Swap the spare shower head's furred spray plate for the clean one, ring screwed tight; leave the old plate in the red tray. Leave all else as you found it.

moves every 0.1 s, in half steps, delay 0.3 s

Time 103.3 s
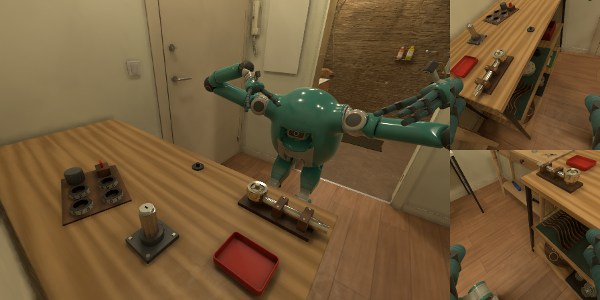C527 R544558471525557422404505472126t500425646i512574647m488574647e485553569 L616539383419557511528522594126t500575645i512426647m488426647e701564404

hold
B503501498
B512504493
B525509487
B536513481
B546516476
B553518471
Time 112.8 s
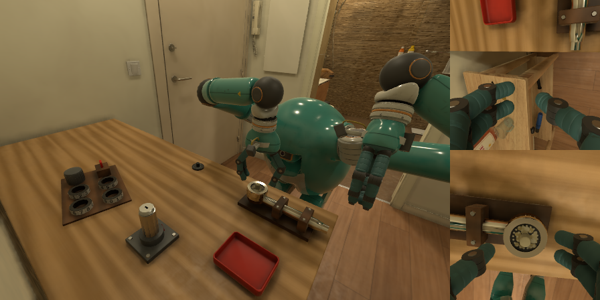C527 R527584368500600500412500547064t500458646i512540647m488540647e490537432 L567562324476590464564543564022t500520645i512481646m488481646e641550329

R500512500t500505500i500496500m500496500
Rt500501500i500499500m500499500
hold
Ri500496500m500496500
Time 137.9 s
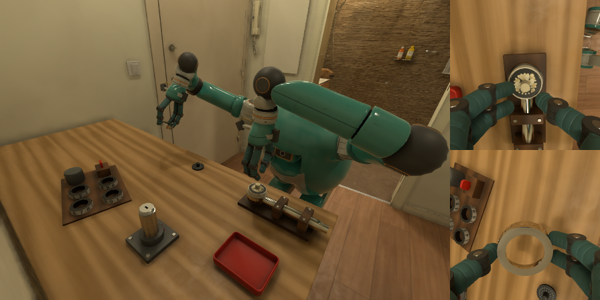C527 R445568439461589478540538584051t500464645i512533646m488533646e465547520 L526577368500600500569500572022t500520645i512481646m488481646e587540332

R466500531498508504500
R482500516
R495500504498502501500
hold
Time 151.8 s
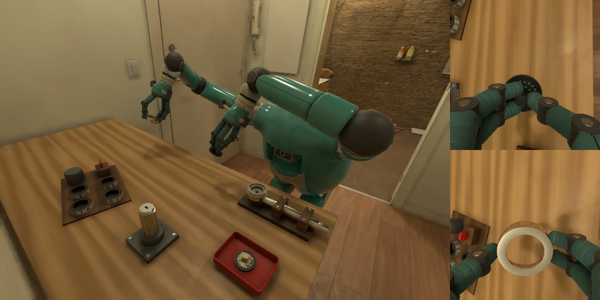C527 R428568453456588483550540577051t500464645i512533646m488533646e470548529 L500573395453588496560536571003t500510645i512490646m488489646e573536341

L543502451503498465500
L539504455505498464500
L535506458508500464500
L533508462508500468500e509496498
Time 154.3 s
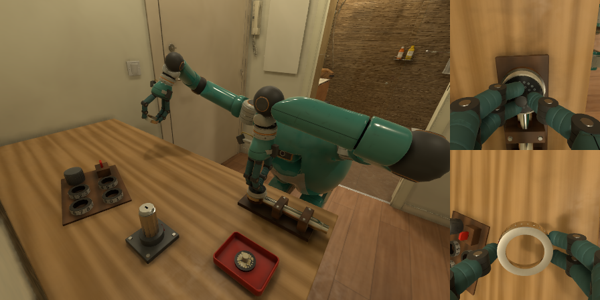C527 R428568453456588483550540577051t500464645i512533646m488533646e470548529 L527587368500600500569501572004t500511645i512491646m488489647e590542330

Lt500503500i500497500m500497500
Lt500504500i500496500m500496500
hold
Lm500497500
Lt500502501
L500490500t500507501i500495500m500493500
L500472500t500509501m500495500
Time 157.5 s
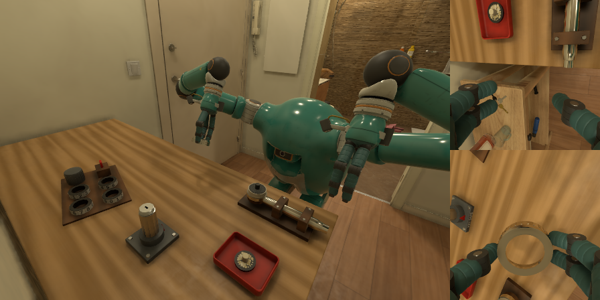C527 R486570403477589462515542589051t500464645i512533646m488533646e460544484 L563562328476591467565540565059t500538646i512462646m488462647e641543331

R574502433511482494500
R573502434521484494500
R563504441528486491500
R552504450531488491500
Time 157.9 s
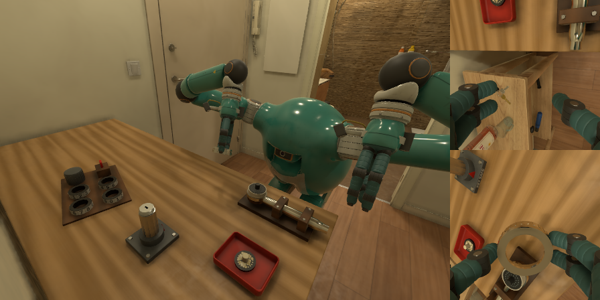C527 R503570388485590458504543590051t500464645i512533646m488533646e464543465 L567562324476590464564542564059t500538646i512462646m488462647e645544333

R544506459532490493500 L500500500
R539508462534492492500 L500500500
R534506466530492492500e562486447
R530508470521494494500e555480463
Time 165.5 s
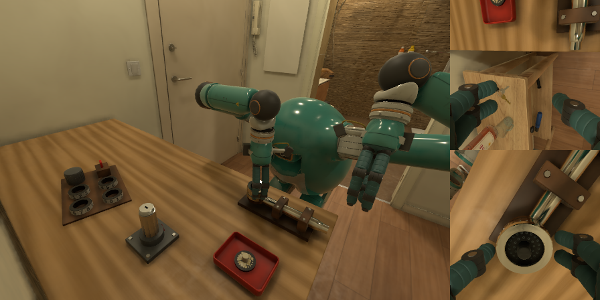C527 R526590368500600500509500400064t500459645i512540646m488540646e488539432 L567562324476590464564542564059t500538646i512462646m488462647e645544333

R500500500500392500500
R500500500498394501500
R500500500498392501500e499512496
R500500500498392501500
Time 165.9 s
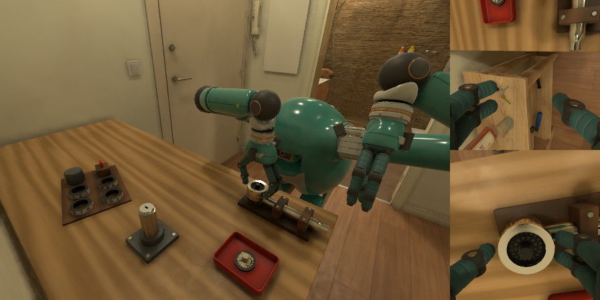C527 R526590368500600500578500438064t500459645i512540646m488540646e487543431 L567562324476590464564542564059t500538646i512462646m488462647e645544333

R500500500498392501500
R500500500498392501500e501510494
R500500500500394500500
R500500500498392501500t500505500i500495500m500495500e499508498
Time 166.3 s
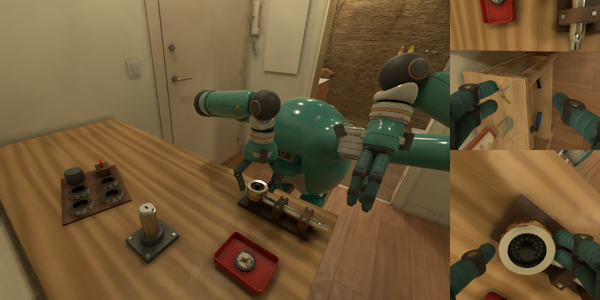C527 R526590368500600500599500516064t500459645i512540646m488540646e487546430 L567562324476590464564542564059t500538646i512462646m488462647e645544333

R500502500498392501500e501492502
R500500500498418501500t500505500i500495500m500495500
R500498500500460500500t500505500i500495500m500500501
R500500500500514500500t500500501i500495500e501492502
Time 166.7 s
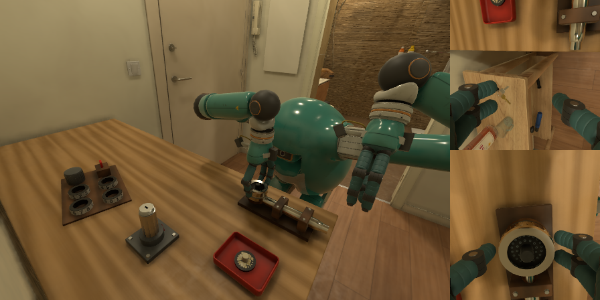C527 R526590368500600500556500583060t500461645i512538646m488538646e487549429 L567562324476590464564542564059t500538646i512462646m488462647e645544333

R500500500500568500500t500510499i500493499m500492499
R500500500502598499500t500521495i500484497m500482497
R500500500502606499500t500530490i500478494m500476494e502486503
R500500497502608499500t500526492i500479495m500479495
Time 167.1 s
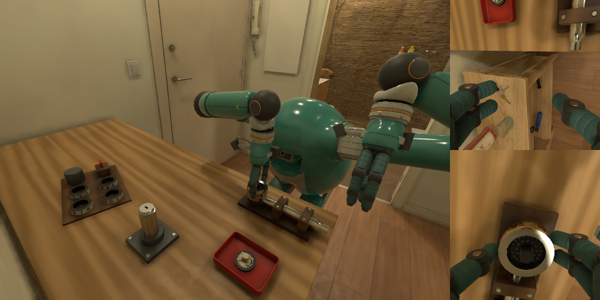C527 R526590368500600500545500589055t500463646i512535647m488537647e487547430 L567562324476590464564542564059t500538646i512462646m488462647e645544332

R500500497500608500500m500478495e504482505
R500498497500608500500t500523494i500480496m500480496
R499500496500608500500t500521494i500481496m500481496e505482504
R499500496500608497500i500482496
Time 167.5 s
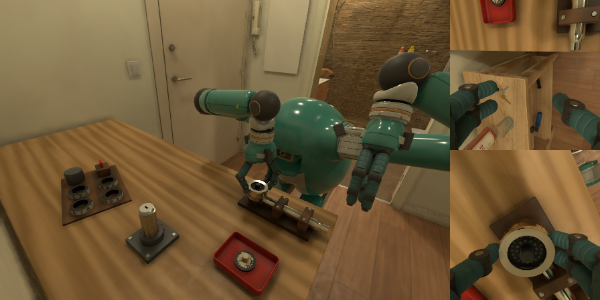C527 R526590368500600501595500530051t500466645i512534646m488536647e487544431 L567562324476590464564542564059t500538646i512462646m488462647e645544333

R499498496499608498500t500520495i500483497m500482497e503480508
R498500494500608500500
R496500495502608499500t500520495m500483497
R495500494502608499500
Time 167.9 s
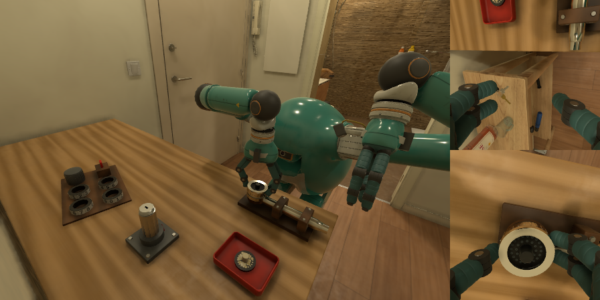C527 R527590368500600500587500451051t500466645i512534646m488536647e487541432 L567562324476590464564542564059t500538646i512462646m488462647e645544333

R494500495500610500500
R495500496500610500500t500520495i500485497m500484497
R495500496500610500500m500485497e508478507
R493500498502608499500t500519495
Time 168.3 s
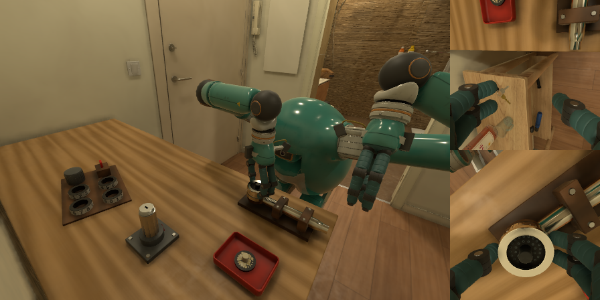C527 R527590368500600501524501403051t500465645i512533647m488535647e489537433 L567562324476590464564542564059t500538646i512462646m488462647e645544333

R493500498502608499500
R494500499502608499500e510476507
R494498499500608500500
R496498501502608499500
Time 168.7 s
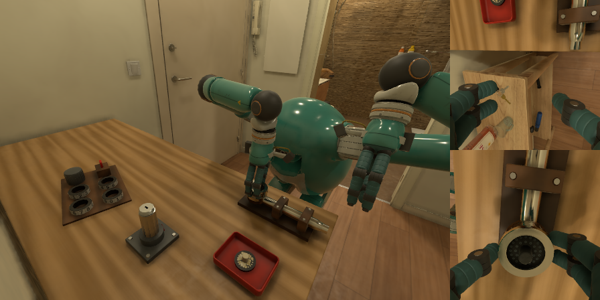C527 R527590368501600500445500417052t500465645i512533647m488535647e490534434 L567562324476590464564542564059t500538646i512462646m488462647e645544333

R496500501502608499500
R497500502502608499500e500498500
R497498502502608499500
R497498502502584499500
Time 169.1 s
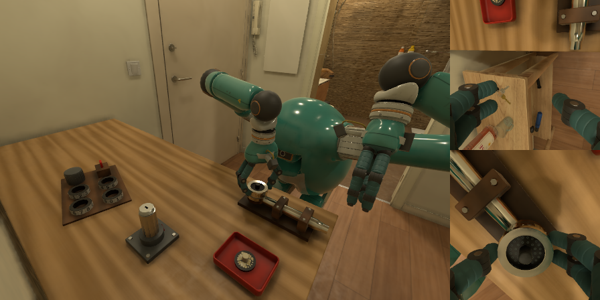C527 R527590367500600500401500484052t500465645i512533647m488535647e492529435 L567562324476590464564542564059t500538646i512462646m488462647e645544332

R500498503502542499500
hold
hold
Rt500515497i500490498m500489498
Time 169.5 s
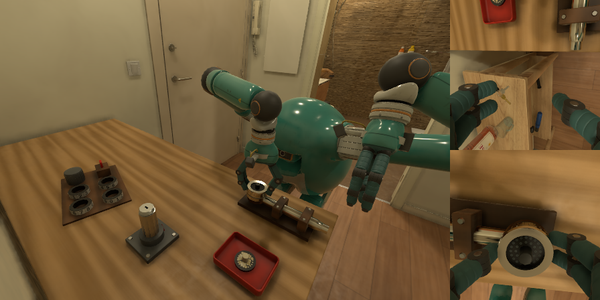C527 R526590367499600500413499549052t500465645i512533647m488535647e493527435 L567562324476590464564542564059t500538646i512462646m488462647e645544333

Rt500505499i500496499m500496499
Rt500499500i500501500m500501500
Rt500498500i500502500m500502500
Rt500497500i500503500m500503500
Rt500497500i500504500m500504500
R500500500t500496500i500506500
Rt500498500i500504500
hold
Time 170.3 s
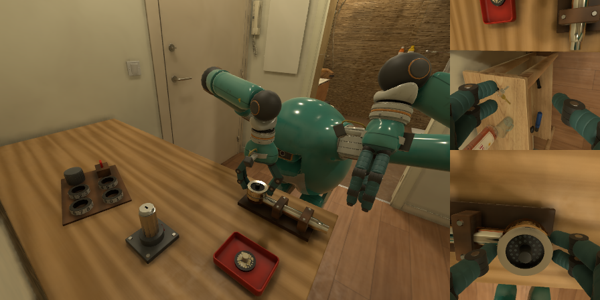C527 R526590368500600500414500551058t500461645i512536646m488537646e493527435 L567562324476590464564542564059t500538646i512462646m488462647e645544333

hold
R500500500500492500500
R500500500500454500500
R500500500498414501500
R499502498498396501500e489520496
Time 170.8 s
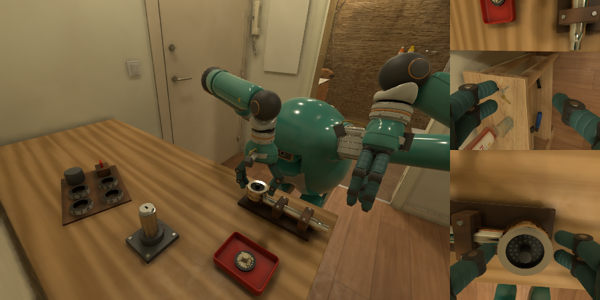C527 R526590368500600500414500550064t500459645i512540646m488540646e493527435 L567562324476590464564542564059t500538646i512462646m488462647e645544333

R500502500498392501500
R500500500498394501500
R498500501498394501500e491520495
R500500500498394501500
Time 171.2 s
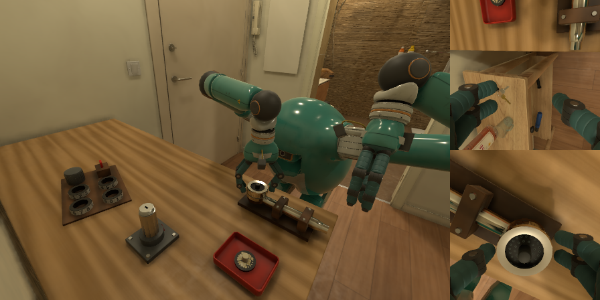C527 R526590368500600500400500498064t500459645i512540646m488540646e491531434 L567562324476590464564542564059t500538646i512462646m488462647e645544333

R500500500498392501500
R500500500500392500500e497516492
R500500500500392500500
R500500500498392501500
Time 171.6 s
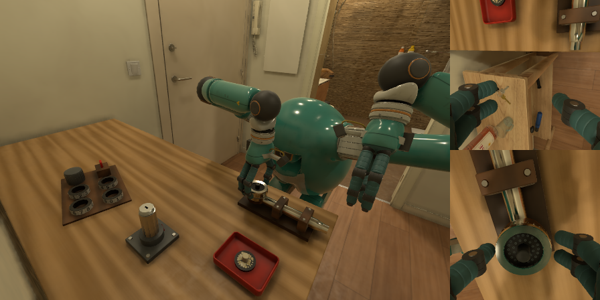C527 R527590368500600500433500426064t500459645i512540646m488540646e489536433 L567562324476590464564542564059t500538646i512462646m488462647e645544332

R500502500498392501500e496516495
R500500500498392501500
R500500500498392501500
R500500500498392501500e498514494
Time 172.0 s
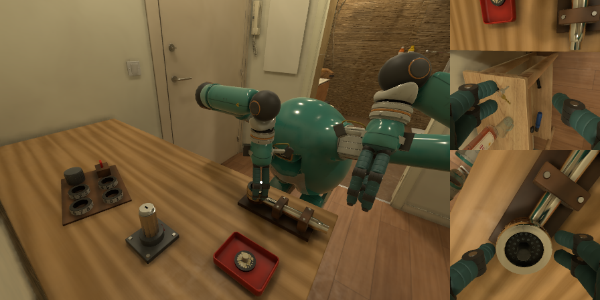C527 R527590368500600500508500400064t500459645i512540646m488540646e488540432 L567562324476590464564542564059t500538646i512462646m488462647e645544333

R500500500498392501500
R500500500498392501500
R500502500498392501500e499512496
R500500500498394501500
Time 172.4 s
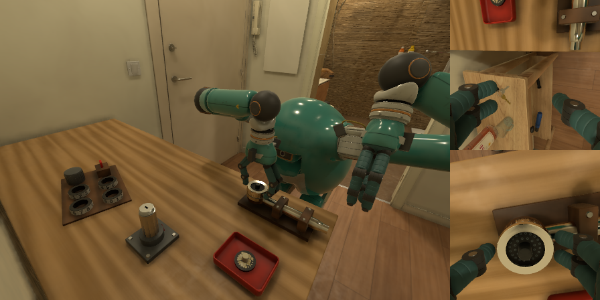C527 R527590368500600500579500438064t500459645i512540646m488540646e487544431 L567562324476590464564542564059t500538646i512462646m488462647e645544333

R498498501500392503500t500504500i500496500m500496500
R500500500500392503500t500505500i500495500m500495500e502512493
R500502500500400500500t500505500i500495500m500495500
R500502500500438500500t500505500i500495500m500495500
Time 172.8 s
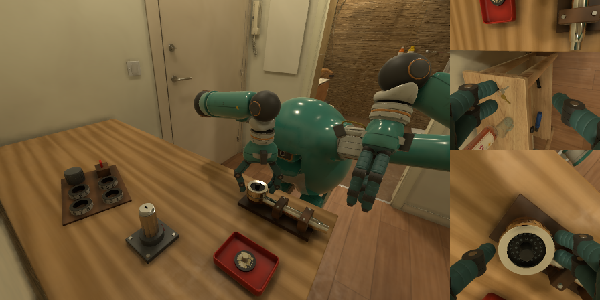C527 R527590368500600500599500515064t500459645i512540646m488540646e487547430 L567562324476590464564542564059t500538646i512462646m488462647e645544333

R499500498500486500500t500505500i500499500m500501500
R499500498500542500500t500510498i500492499m500492499e499488506
R500500500500586500500t500520495i500484497m500483497
R500500500500606500500t500527491i500476494m500475494
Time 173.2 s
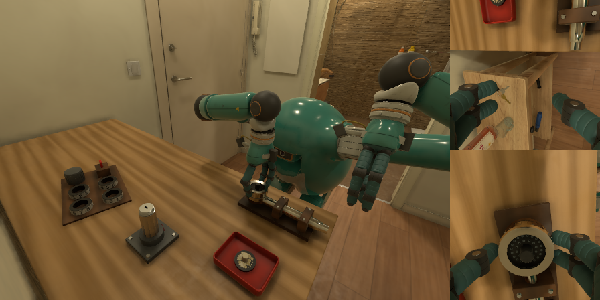C527 R527590368500600500567500574055t500463646i512536647m488536647e487549429 L567562324476590464564542564059t500538646i512462646m488462647e645544333

R500500500502608499500t500525492i500478495m500478495
R500500500502608499500m500478495e502482506
R500498497500610500500t500523494i500480496m500480496
R500498497500608500500t500522494i500481496
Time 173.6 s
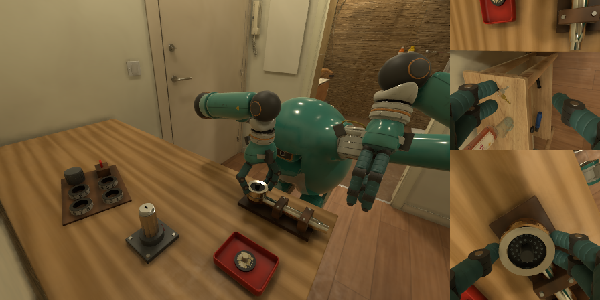C527 R527590368500600500595500530052t500466645i512535646m488535647e487547430 L567562324476590464564542564059t500538646i512462646m488462647e645544333

R500498497500608497500t500521494i500482496m500481496
R499498496502608499500m500482496e504484505
R498498497500608500500t500521495i500483497m500483497
R498498497500610500500i500484497e503480508
